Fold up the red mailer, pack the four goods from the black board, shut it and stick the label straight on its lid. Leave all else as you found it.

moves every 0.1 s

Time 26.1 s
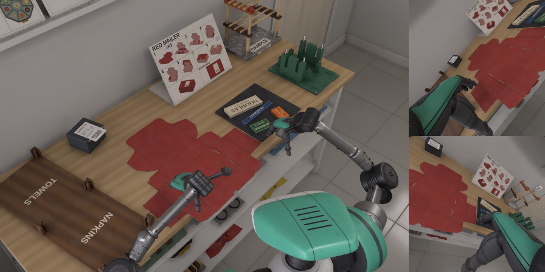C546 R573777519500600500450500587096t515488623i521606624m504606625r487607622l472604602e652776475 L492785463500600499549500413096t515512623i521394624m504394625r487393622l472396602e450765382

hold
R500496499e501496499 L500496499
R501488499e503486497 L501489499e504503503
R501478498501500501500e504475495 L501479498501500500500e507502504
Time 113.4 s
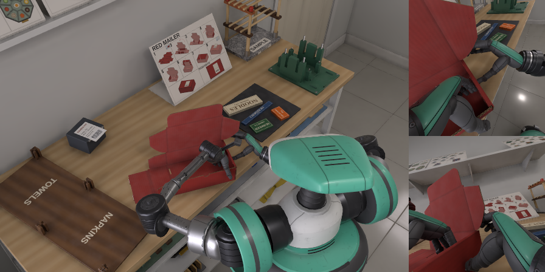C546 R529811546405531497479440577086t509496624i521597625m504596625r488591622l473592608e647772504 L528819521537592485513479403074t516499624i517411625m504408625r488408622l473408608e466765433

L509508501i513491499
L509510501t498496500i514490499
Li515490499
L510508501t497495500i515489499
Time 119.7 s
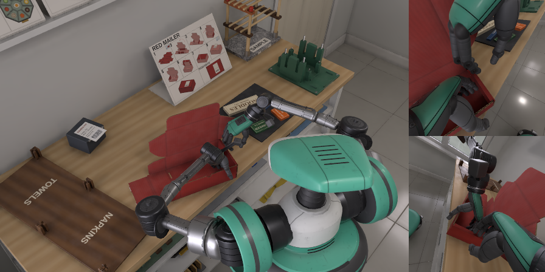C546 R535800536499600495406498466026t515526624i521567625m504567625r488567622l472570609e631757512 L528820521541590488523477406070t515496624i521410625m504411625r488410622l472408608e466766432

R492500498509486493500
R495499498505492496500
R499499499
R501500500500500500500
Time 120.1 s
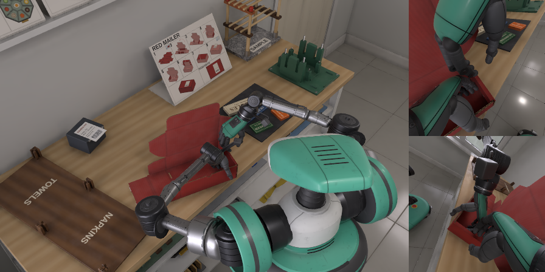C546 R533801535506600503411507455026t515526624i521567625m504567625r488567622l472570609e626755513 L528820521541590488523477406070t515496624i521410625m504411625r488410622l472408608e466766432

hold
R499502500500498500500
R498509501500490500500
R497515502500486500500
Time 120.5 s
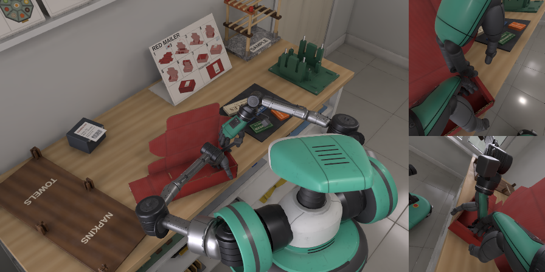C546 R533802536506600504414507450026t515526624i521567625m504567625r488567622l472570609e624756513 L528820520541590488523477406070t515496624i521410625m504411625r488410622l472408608e466766432

R498517501500490500500
R500516500
R501517499
R502521500m500503500
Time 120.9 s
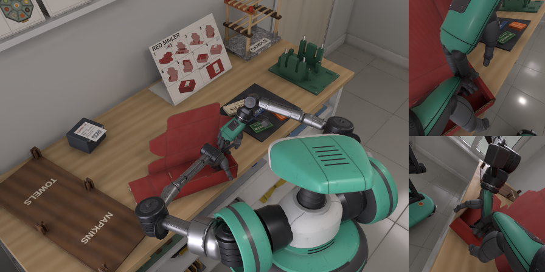C546 R532805536504600504418505442022t515526624i520564624m504564624r488567622l472570609e621758512 L528820520541590488524477406070t515496624i521410625m504411625r488410622l472408608e466767432

Ri501505502m500505501
Ri501507503m500507502
Ri501510504m500508503
Ri501512504m500507502
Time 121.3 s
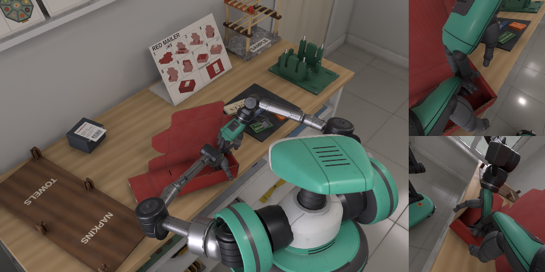C546 R532806536503600503418504443021t515526624i521560622m504565625r488567622l472570609e621758512 L528820520542590489524477406070t515496624i521410625m504411625r488410622l472408608e466767431

Ri501514505m500507502
Ri500516505 L499498503t500497500i500503500m500502500r499502500l500505501
R504512503501501496500i500517505m500507501 L492494500t500491500i500509500m500508500r499508500l500512501
R505507505i500519505e502496501 L483488497t500487500i500513500m500512500r500512500l500515501
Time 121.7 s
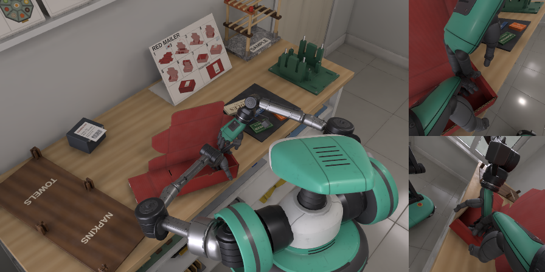C546 R532806536503600503418504443025t515526624i521562624m504570626r488567622l472570609e621758512 L527819519542590489524477406065t515493624i521414625m504413625r487413622l472414609e465766431

R504503506502501497500i501518503m500502500 L477474494t500488500i500512500m500512500r500512500l500512500e487483488
R503501504i501513501m500497499 L477459491499501500500t500490500i500507500m500511500r500510500l500506500
R501495501i500510501m500495499 L478451488m500501500r500505500l500501500
R500489500i500505500 L477452483t501484497i500507499m500501499
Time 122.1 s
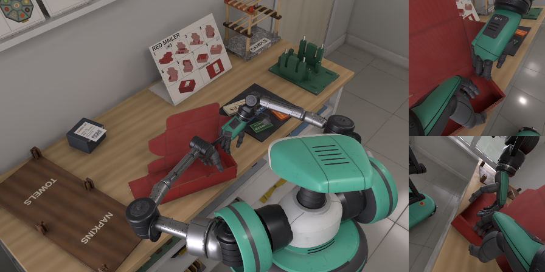C546 R533804538506600504418507444033t515526624i522579627m504570626r488567622l472570609e621756513 L518805516541590488523477406040t515480624i521425625m504426625r487426622l472425609e459759425

R500489500i499495500 L473461475501502502500t502471492i499517497m500507498r500502500l501501500
Ri499489498 L467471468503504505500t500502500i500501500m500502500
R500499499i500489498 L461480465504506507500t499510502i500497501m500502501
L456485467504506507500
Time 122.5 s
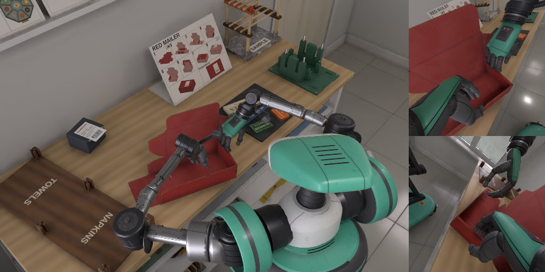C546 R533802538506600504418507444028t515526624i521570626m504568625r488567622l472570609e621755513 L504792504535593490520482404027t516472623i521431625m504428625r487428622l473426609e453753409

L453489469504506506500
Ri500499500 L452491471504506506500i500499500
L452491472504506506500
L453490471504506507500
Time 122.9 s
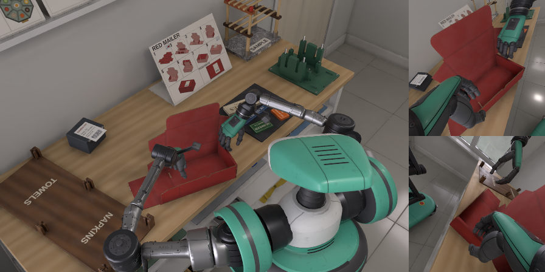C546 R533802538506600504418508444027t515526624i521567625m504568625r488567622l472570609e621755513 L484788492526596494513490401035t515478624i521428625m504428625r487428622l473426609e451748390

L453491471504505507500
L452491471504505507500
L452491471504505506500
L453491472504506506500
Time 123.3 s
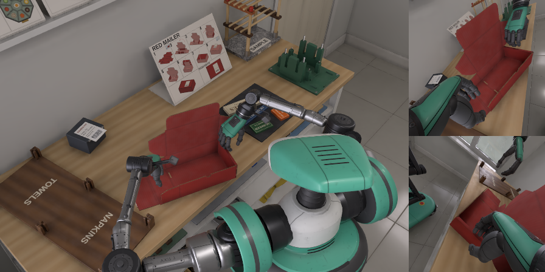C546 R533802538506600504418507444026t515526624i521567625m504568625r488567622l472570609e621755513 L464784481516599499506498400035t515478624i521428625m504428625r487428622l473426609e454742373

L461493477504506507500
L471495483504505507500
L484497490
L494499496501501502500
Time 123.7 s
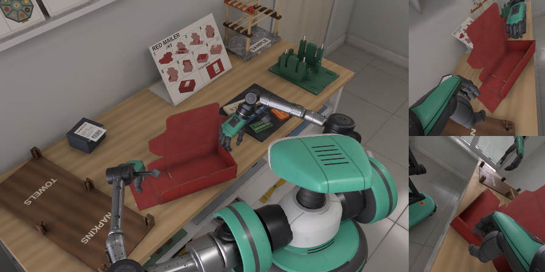C546 R533802538506600504418508444026t515526624i521567625m504568625r488567622l472570609e621755513 L451782473508600504499504400035t515478624i521428625m504428625r487428622l473426609e457739365

L500500500
hold
hold
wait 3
B500499501
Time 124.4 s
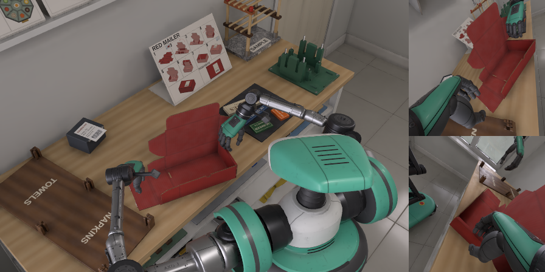C546 R533802538506600504418508444026t515526624i521567625m504568625r488567622l472570609e621755513 L451782473508600504499504400035t515478624i521428625m504428625r487428622l473426609e457739365

R501500499500501500500 B500498502
B501497503
R501500499 B501496504
R500500499499501500500 B501495504
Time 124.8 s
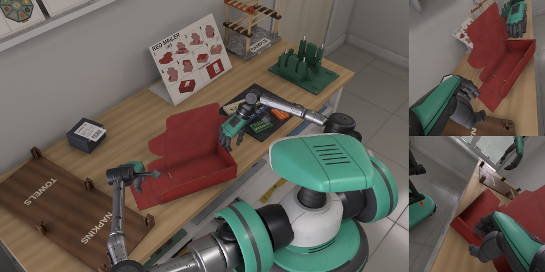C546 R533802538506600505418508444026t515526624i521567625m504568625r488567622l472570609e622755514 L451782473508600504500504400035t515478624i521428625m504428625r487428622l473426609e459739364

R500500498 B501494505
R500499498500501500500 B501494506
R500499498500501500500 B501493507
R501500498500502500500 B501493507
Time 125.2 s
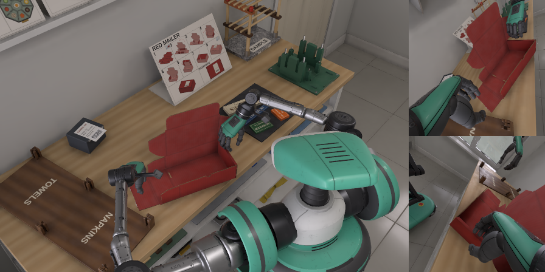C546 R533802538506600504418507444026t515526624i521567625m504568625r488567622l472570609e623755516 L452782472508600504501504400035t515478624i521428625m504428625r487428622l473426609e462739364

R501500498500502501500 B502492507
R500500498500502501500 B502491508
R500499497500502500500 B502490509
R501500497 B502490510
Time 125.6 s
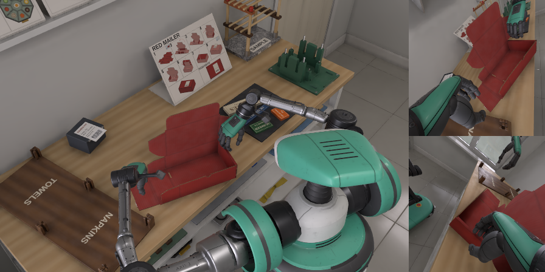C546 R533802538506600504417507444026t515526624i521567625m504568625r488567622l472570609e625755519 L454782472508600504504504400035t515478624i521428625m504428625r487428622l473426609e466739363

R501499497500502500500 B502489510
R500500497500502500500 B502489511
R500500497500502500500 B502488511
R500500496500502500500 B502487512
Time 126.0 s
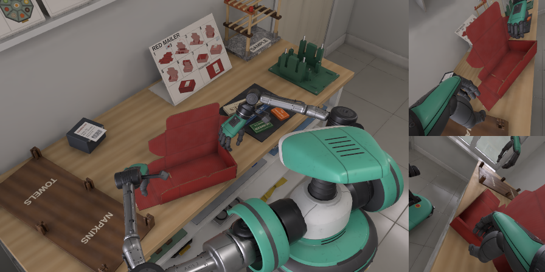C546 R533802538506600504417507444026t515526624i521567625m504568625r488567622l472570609e626756524 L456782470507600504507504400035t515478624i521428625m504428625r487428622l473426609e471739363

R500500496500503500500 B502487512
R501500496500503500500 B503487513
R500499496500503500500 B503486513
R499499496500503500500 B503485514
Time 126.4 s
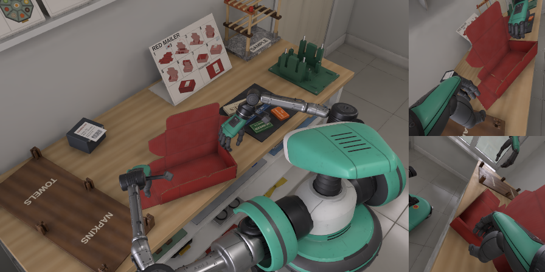C546 R533802537506600504417507444026t515526624i521567625m504568625r488567622l472570609e628756529 L458782469507600505511504401035t515478624i521428625m504428625r487428622l473426609e478739362

R500500496500503500500 B503485514
R501500495500502500500 B503484515
R501500496500503500500 B503484515
R500499496500503501500 B503484515
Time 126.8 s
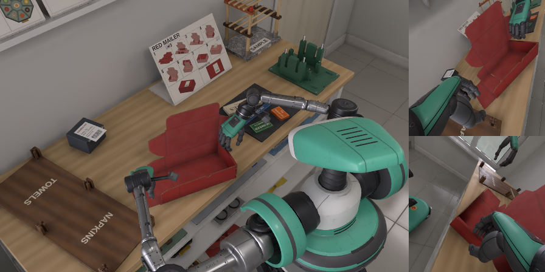C546 R533802538506600504417507444026t515526624i521567625m504568625r488567622l472570609e630756535 L461782468507600505515504401035t515478624i521428625m504428625r487428622l473426609e485739362

R500499495500503500500 B503484515
R500500495500503500500 B503483516
R500500495500503500500 B504483516
R501500495500503500500 B504482516
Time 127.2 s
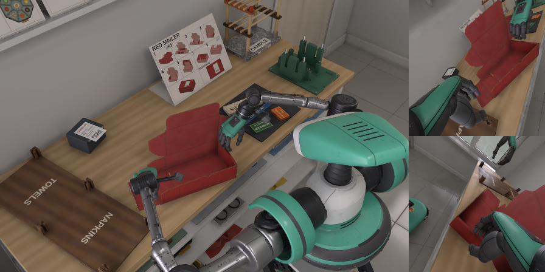C546 R533802538506600504417507444026t515526624i521567625m504568625r488567622l472570609e631756541 L464782467507600505519504402035t515478624i521428625m504428625r487428622l473426609e493739362

R500499495500503500500 B503482516
R500500496500504500500 B503482517
R501499495500504500500 B503483517
R500500494500503500500e503496501 B504482517
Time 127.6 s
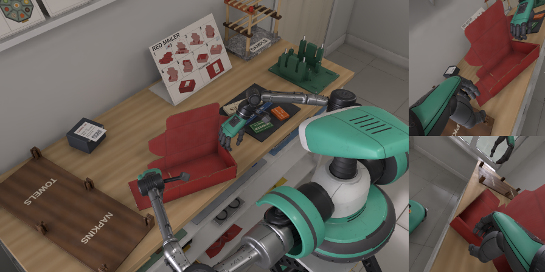C546 R533802538506600504417507444026t515526624i521567625m504568625r488567622l472570609e632756549 L468782466506600506524504403035t515478624i521428625m504428625r487428622l473426609e502739362

R500500495500503500500 B504482517
R500499495500503500500 B504482517
R500500496500504500500 B503482517
R500500495500503500500 B503482517
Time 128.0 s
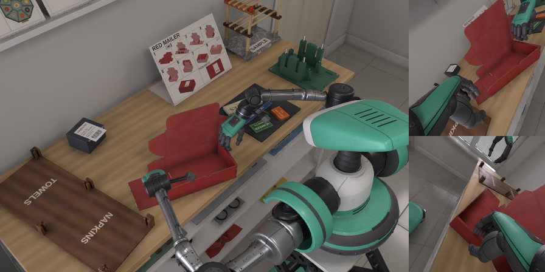C546 R533802538506600504417507444026t515526624i521567625m504568625r488567622l472570609e632755556 L471782465506600506529504404035t515478624i521428625m504428625r487428622l473426609e510738363

R501500495500503500500 B503482517
R501500495500503500500 B504483516
R500500495500504500500 B504483516
R499500495500504500500 B503483516
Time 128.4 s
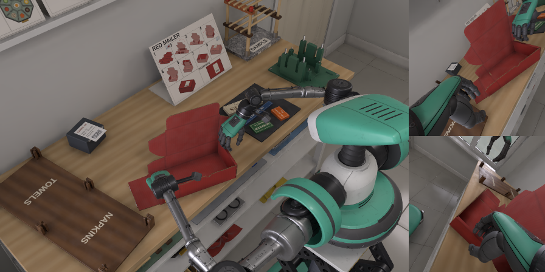C546 R533802538506600504417507444026t515526624i521567625m504568625r488567622l472570609e632755563 L475782464506600506533504406035t515478624i521428625m504428625r487428622l473426609e518738364

R500499495500503500500 B503482516
R501499494500503501500 B503483516
R501499495500503501500 B503483516
R500500495500503500500 B503484515
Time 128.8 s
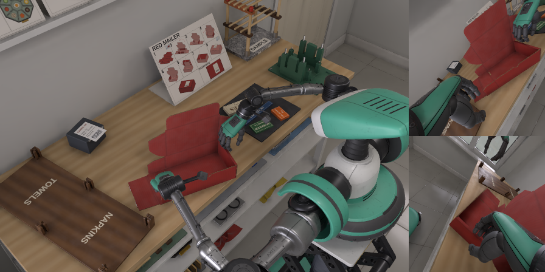C546 R534802538506600504417507444026t515526624i521567625m504568625r488567622l472570609e631754570 L478782463506600506538504407035t515478624i521428625m504428625r487428622l473426609e527738365

R499499496500503500500 B503484515
R499500496500503500500 B503485515
R500500495500502500500 B503485514
R501500495500502500500 B503485513
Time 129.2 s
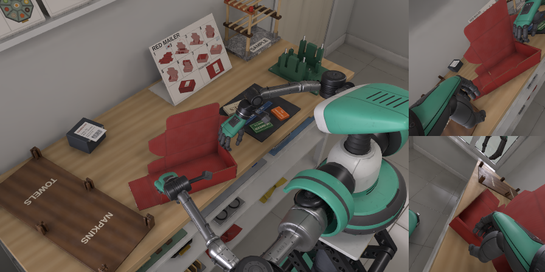C546 R533802538506600504417507444026t515526624i521567625m504568625r488567622l472570609e629754576 L481782463505600507542504409035t515478624i521428625m504428625r487428622l473426609e534738367

R501500496500503500500 B503485513
R501500497500503500500 B503486513
R500500497500503500500 B503487513
R500499496 B502488512
